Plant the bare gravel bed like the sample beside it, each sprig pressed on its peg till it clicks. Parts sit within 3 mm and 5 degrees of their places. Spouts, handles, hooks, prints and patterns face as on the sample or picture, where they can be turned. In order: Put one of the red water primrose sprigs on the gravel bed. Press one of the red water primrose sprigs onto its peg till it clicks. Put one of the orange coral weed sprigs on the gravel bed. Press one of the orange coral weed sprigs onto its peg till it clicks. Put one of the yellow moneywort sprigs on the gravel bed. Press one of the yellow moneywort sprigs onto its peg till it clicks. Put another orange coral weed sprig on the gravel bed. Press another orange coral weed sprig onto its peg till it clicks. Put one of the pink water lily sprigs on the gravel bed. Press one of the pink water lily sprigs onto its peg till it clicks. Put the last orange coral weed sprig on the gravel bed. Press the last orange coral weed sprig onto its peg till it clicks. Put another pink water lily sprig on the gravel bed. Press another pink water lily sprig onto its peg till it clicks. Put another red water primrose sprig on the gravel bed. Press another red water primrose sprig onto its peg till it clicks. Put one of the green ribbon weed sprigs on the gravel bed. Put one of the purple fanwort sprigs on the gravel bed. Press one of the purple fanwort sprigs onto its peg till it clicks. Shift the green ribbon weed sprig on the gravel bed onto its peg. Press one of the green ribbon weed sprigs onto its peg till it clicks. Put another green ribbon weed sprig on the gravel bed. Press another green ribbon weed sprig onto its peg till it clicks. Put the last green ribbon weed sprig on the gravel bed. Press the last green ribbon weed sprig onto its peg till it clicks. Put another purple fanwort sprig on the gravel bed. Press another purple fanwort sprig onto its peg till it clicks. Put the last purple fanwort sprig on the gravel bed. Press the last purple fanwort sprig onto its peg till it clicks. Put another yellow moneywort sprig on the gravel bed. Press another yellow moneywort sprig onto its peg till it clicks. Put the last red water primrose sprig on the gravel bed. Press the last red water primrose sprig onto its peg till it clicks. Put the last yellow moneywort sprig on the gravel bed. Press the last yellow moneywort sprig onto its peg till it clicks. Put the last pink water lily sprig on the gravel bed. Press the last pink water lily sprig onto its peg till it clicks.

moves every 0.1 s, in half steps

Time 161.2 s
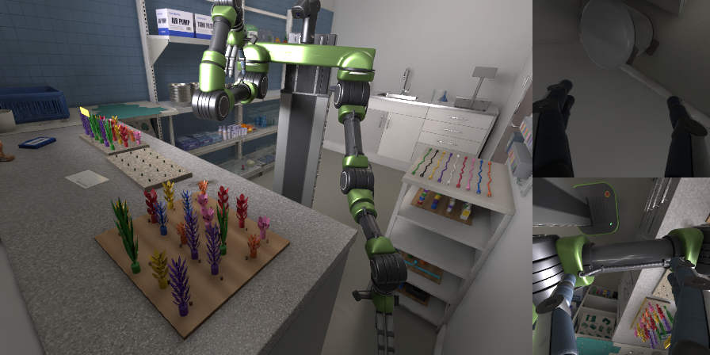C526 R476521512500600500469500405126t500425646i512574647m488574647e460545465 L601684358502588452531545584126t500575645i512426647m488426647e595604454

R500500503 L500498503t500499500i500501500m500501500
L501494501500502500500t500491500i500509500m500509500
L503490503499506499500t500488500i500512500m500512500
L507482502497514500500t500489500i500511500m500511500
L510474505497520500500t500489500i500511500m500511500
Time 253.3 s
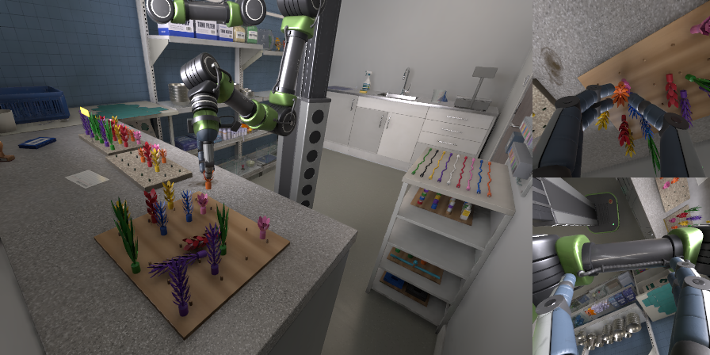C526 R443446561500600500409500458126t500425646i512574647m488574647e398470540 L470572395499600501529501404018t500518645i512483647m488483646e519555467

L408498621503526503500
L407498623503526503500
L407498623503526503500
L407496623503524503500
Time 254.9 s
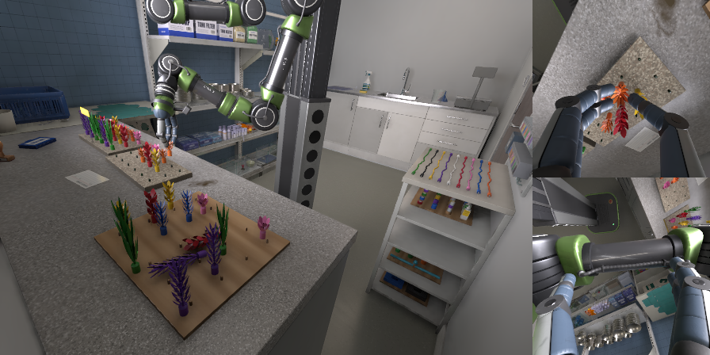C526 R443446561500600500409500458126t500425646i512574647m488574647e398470540 L424577454497600504494504400018t500518645i512483647m488483646e506553477

hold
L503506500
hold
hold
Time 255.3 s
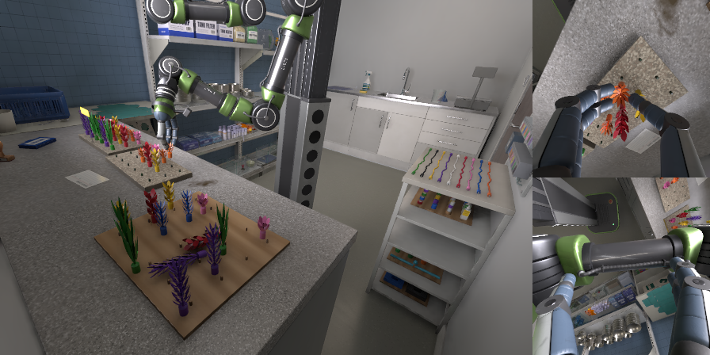C526 R443446561500600500409500458126t500425646i512574647m488574647e398470540 L424578454497600504494504400019t500519645i512482647m488483646e507553477

hold
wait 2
L503500500
L504500499t500495499m500504499
Lt500496499i500505498m500503499
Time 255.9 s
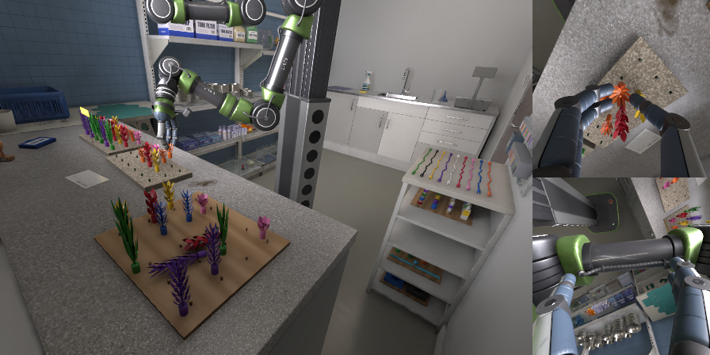C526 R443446561500600500409500458126t500425646i512574647m488574647e398470540 L424578454497600504494504400021t500520645i512481647m488482647e507553477

hold
hold
L503518500
L504536502
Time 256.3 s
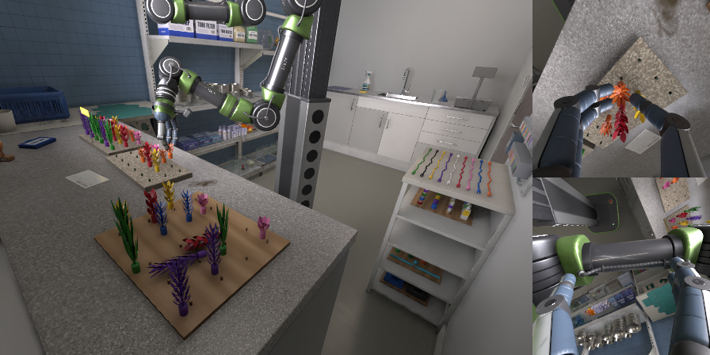C526 R443446561500600500409500458126t500425646i512574647m488574647e398470540 L424579454497600504494504400021t500520645i512481647m488482647e507553477

L504544502
L503540503
L503530503
L501522502
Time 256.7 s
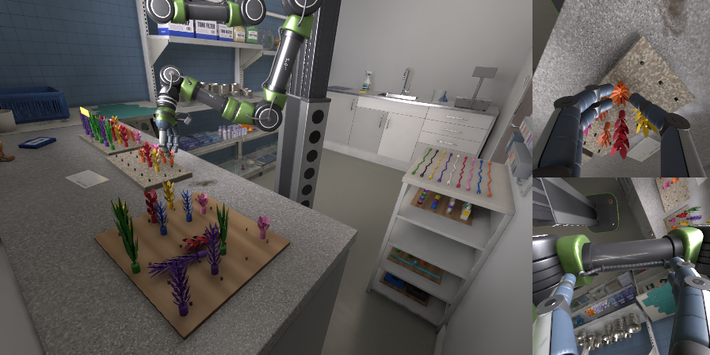C526 R443446561500600500409500458126t500425646i512574647m488574647e398470540 L424585454497600504494504400021t500520645i512481647m488482647e509554478

hold
hold
L503502500
L503500500
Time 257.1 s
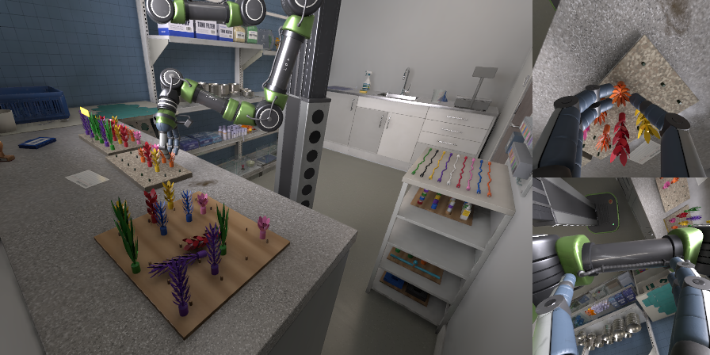C526 R443446561500600500409500458126t500425646i512574647m488574647e398470540 L424587454497600504494504400021t500520645i512481647m488482647e510554478

hold
hold
L502500499t500498499i500503499m500502499
Lt500499500i500501500m500501500
L502502499t500501500i500498500m500498500
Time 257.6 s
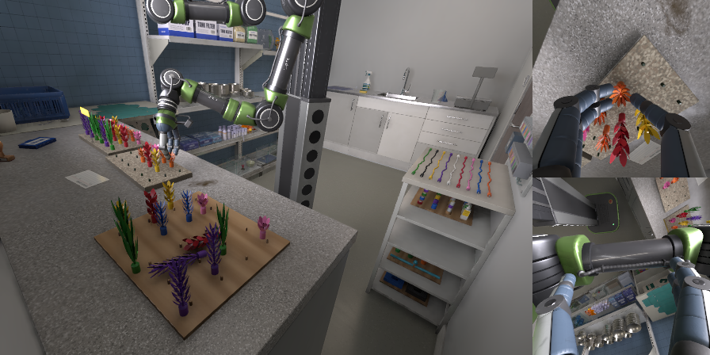C526 R443446561500600500409500458126t500425646i512574647m488574647e398470540 L424587454497600504494504400022t500521645i512481647m488482647e510554478

L500500500t500503500i500497500m500497500
L500492500t500504500i500496500m500496500
L502482499
L503472500499500498500t500501500m500497500
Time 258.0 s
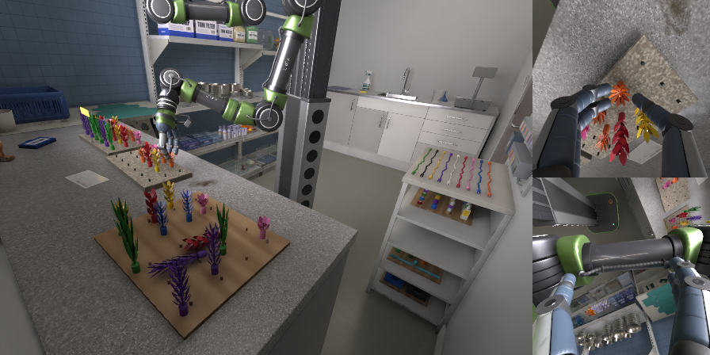C526 R443446561500600500409500458126t500425646i512574647m488574647e398470540 L424586454497600504494504400029t500524646i512477647m488479647e510554477

L503470500t500495500i500506500m500505500
L501474502496500498500
L501482502495502497500t500495500
L501488502495502497500t500495500i500506500m500505500
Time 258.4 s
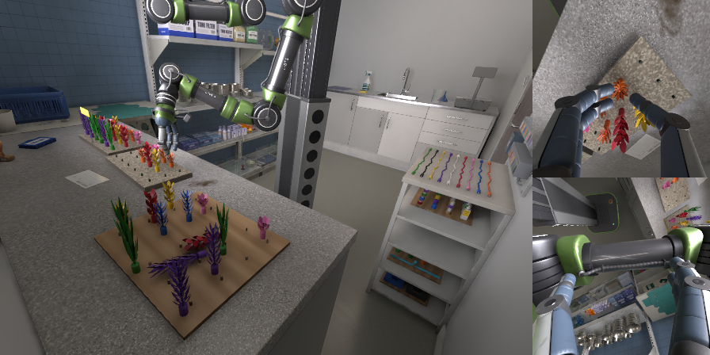C526 R443446561500600500409500458126t500425646i512574647m488574647e398470540 L424582454498600503494503400020t500520646i512482647m488483647e508553478

L501492502495500497500t500495500i500506500m500505500
Lt500495500i500506500m500505500
Lt500495500i500506500m500505500
L503500500t500495500i500506500m500505500
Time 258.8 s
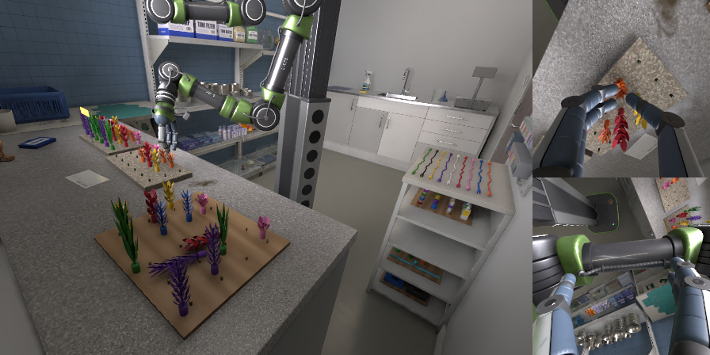C526 R443446561500600500409500458126t500425646i512574647m488574647e398470540 L424581454500600501494501400009t500514646i512489647m488488647e507553478

L503504500t500495500i500506500m500505500
L503506500t500495500i500506499m500506500
L503508500t500495500m500505500
L503508500t500498499m500502499
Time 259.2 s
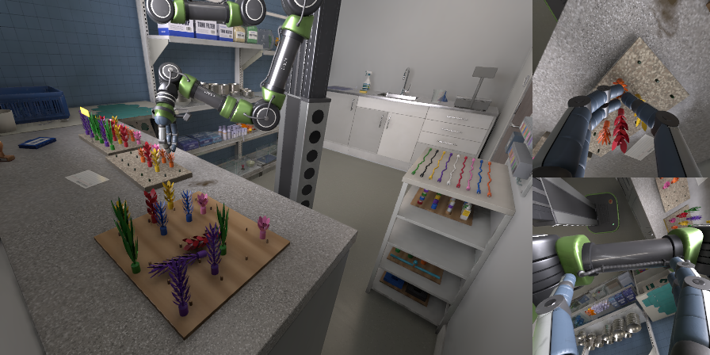C526 R443446561500600500409500458126t500425646i512574647m488574647e398470540 L424582454500600500494500400000t500508646i512495647m488494647e507553478

L503510500t500495498i500505498m500504498
L501514502t500492496i500507497m500507497
L501518502t500490496i500508497m500508497
L503522503t500494497i500505498m500505498
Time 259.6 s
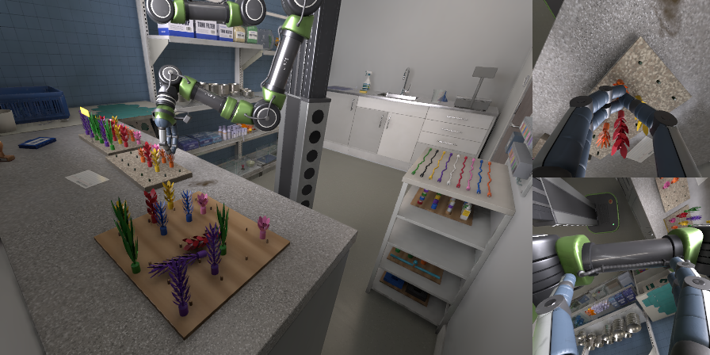C526 R443446561500600500409500458126t500425646i512574647m488574647e398470540 L424584454500600500494500400000t500505644i512498646m488497645e508553478

L503526503t500497499i500503499m500502499
L503526503t500493497i500506498m500505498
L503526503t500492497i500506498
Lm500505498
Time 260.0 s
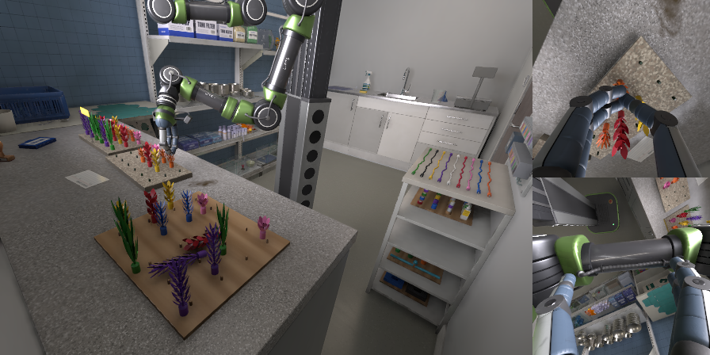C526 R443446562500600500409500458126t500425646i512574647m488574647e398470540 L424584454499600500494500400000t500505644i512498645m488498645e508553478

hold
hold
hold
L504510502i500506498
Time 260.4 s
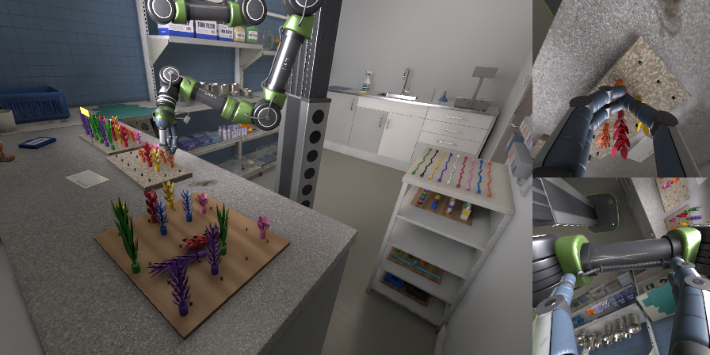C526 R443446561500600500409500458126t500425646i512574647m488574647e398470540 L424584454499600500494500400000t500505644i512498645m488498645e508553478

L504494502t500499499i500499500m500498500
L509480492502500499500t500511501i500487501m500487501
L519468479500496500500t500519502i500483501m500485501
L538466451500490500500t500519502i500480501m500480501
